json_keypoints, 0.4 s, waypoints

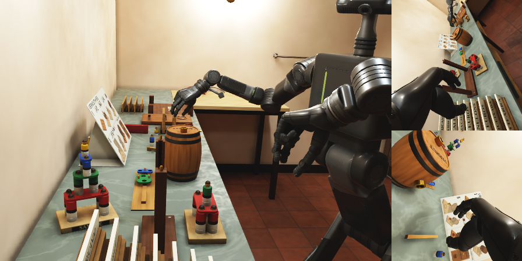R 386 -612 207, 36 -32 -88, 86 47 18, 54, tips 15 13 124, 24 81 125, 7 82 126, -10 40 66, -21 39 59. L 517 341 343, 34 -11 -93, 3 99 -11, 42, tips 15 -18 125, 24 -75 125, 6 -76 126, -10 -40 66, -21 -40 59. Base. Camera 976 889 602, -39 -87 -28, -92 40 5
{"right": {"points": [343.5, -573.4, 312.3, 354.4, -629.0, 200.3, 417.9, -594.1, 213.4], "thumb": [14.8, 12.8, 124.3], "index": [24.0, 81.2, 125.3], "middle": [6.6, 81.7, 125.6], "ring": [-9.8, 40.0, 66.3], "little": [-21.3, 38.7, 59.3]}, "left": {"points": [476.3, 354.9, 455.4, 518.1, 372.4, 340.0, 516.3, 310.3, 346.8], "thumb": [14.9, -17.9, 124.6], "index": [24.1, -75.2, 125.4], "middle": [6.1, -75.5, 125.7], "ring": [-9.7, -40.4, 65.8], "little": [-21.1, -39.6, 59.4]}, "base": [0.0, 0.0, 0.000]}

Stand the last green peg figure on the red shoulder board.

{"right": {"points": [340.2, -694.3, 261.0, 328.1, -753.1, 150.7, 400.4, -744.5, 162.9], "thumb": [14.9, 12.6, 124.3], "index": [24.0, 81.3, 125.3], "middle": [6.6, 81.7, 125.5], "ring": [-9.9, 40.0, 65.7], "little": [-21.1, 38.6, 59.2]}, "left": {"points": [476.4, 354.7, 455.6, 518.1, 372.2, 340.1, 516.2, 310.1, 346.9], "thumb": [15.0, -17.3, 124.6], "middle": [6.1, -75.6, 125.6], "ring": [-9.8, -40.4, 65.8], "little": [-20.9, -39.6, 59.5]}, "base": [0.0, 0.1, 0.000]}
